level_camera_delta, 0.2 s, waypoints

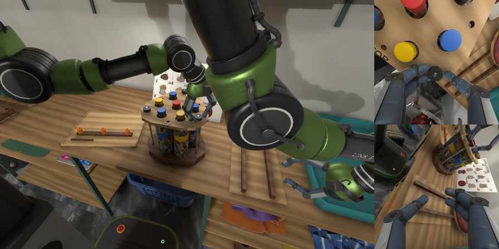R 302 426 291, -62 54 58, -3 -75 66, 32, tips 0 -25 145, 12 24 147, -12 24 147. L 44 364 485, 0 100 0, 90 0 43, 28, tips 0 23 144, 12 -22 146, -12 -22 146. Base. Camera 604, 0 64 77, 100 0 0

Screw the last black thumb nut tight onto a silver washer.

R500500500500500500499t500500500i500500500m500500500 L499500500500486500501t500500500i500500500m500499499 B500500500
